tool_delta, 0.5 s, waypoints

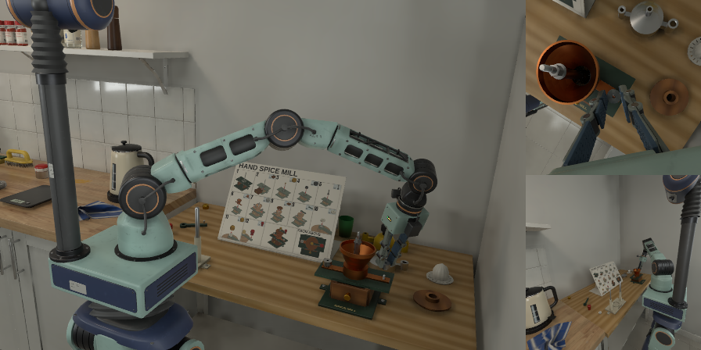R 360 567 1091, -11 95 30, 93 0 36, 25. Base. Camera 706, 1 29 96, 100 -3 0

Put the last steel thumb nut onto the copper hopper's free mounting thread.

R497499507500500499475 B500500500
